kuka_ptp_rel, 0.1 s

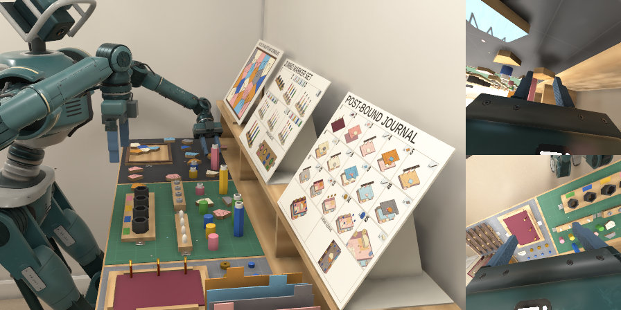R joints 111 81 -83 127 -71 109 -131, 311 -332 290, 1 0 -100, 0 100 0, 110. L joints 79 62 -113 53 -22 66 72, 507 430 38, 23 -68 -70, 95 32 0, 41. Torso joints 390. Base. Camera 550 -1457 652, 2 95 -31, 100 -1 2

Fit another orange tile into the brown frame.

L: PTP_REL {A1 0.48, A2 0.42, A3 -0.23, A4 0.36, A5 -0.62, A6 1.13, A7 -0.05}
L: GRIP(35.1)
